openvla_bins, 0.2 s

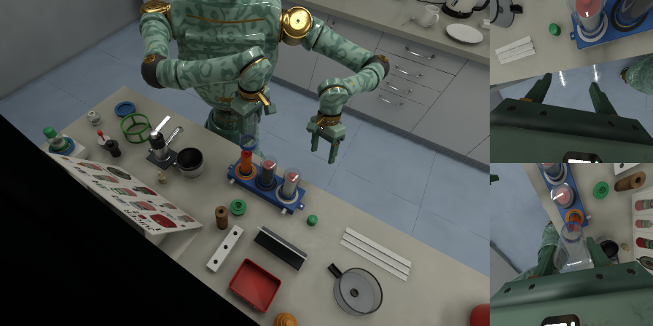R 15 -117 827, -1 56 83, -68 60 -42, 57. L 259 -31 905, 3 80 59, -49 -51 71, 72. Base. Camera 898, 3 -57 -82

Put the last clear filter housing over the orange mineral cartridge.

122 138 128 128 128 128 112 128 128 128 128 128 128 168 128 128 128
